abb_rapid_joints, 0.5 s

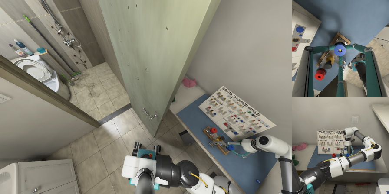R joints 83 117 -77 97 -85 92 23, 242 -651 960, 0 0 -100, -74 67 0, 32, tips 0 -24 197, 19 11 198, -18 12 198. Torso joints 317. Base. Camera 93 -3 1827, 50 8 -86, 15 -99 -1
MoveAbsJ [82.6,117.3,-77.5,97.4,-85.1,91.9,22.6], vmax, fine, tool0;
g_MoveTo 32.4;
Set_thumb [0.0,-23.9,197.1];
Set_index [19.3,11.2,197.6];
Set_middle [-18.1,11.6,197.7];
Set_torso [317.2];
Set_base [0.0,0.0,0.0];

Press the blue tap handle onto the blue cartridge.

MoveAbsJ [82.3,117.3,-74.8,96.8,-84.7,94.3,22.1], vmax, fine, tool0;
g_MoveTo 37.0;
Set_thumb [0.0,-26.6,197.4];
Set_index [20.9,11.9,198.0];
Set_middle [-20.0,13.2,198.2];
Set_base [-0.1,0.0,0.0];
